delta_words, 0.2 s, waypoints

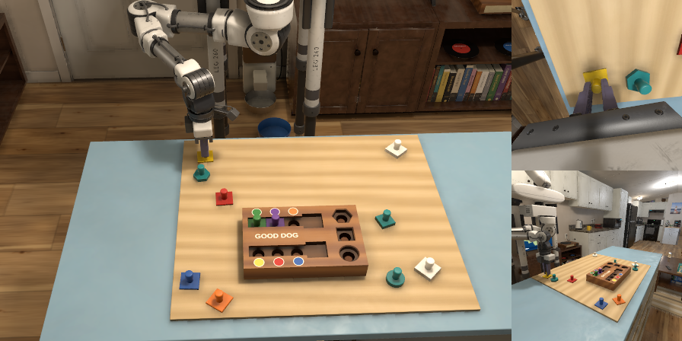R -141 1053 1139, 0 100 1, 13 1 -99, 17. Base. Camera 1093, 0 71 71, 100 0 0

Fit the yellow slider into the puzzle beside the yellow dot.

R up 1 close 5 B500500500
